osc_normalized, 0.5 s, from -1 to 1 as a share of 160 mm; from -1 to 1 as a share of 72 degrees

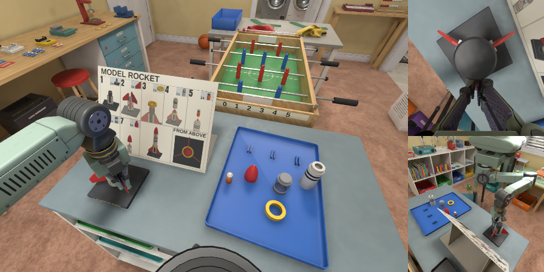R 512 257 69, 0 1 -100, 73 -68 -1, 3. Base. Head 3 45. Camera 237 5 550, 70 4 -71, 6 -100 0

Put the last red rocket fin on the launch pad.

[0.000, 0.001, -0.012, 0.000, 0.000, 0.000, 0.69, 0.000, 0.000, 0.000, 0.000, 0.000]
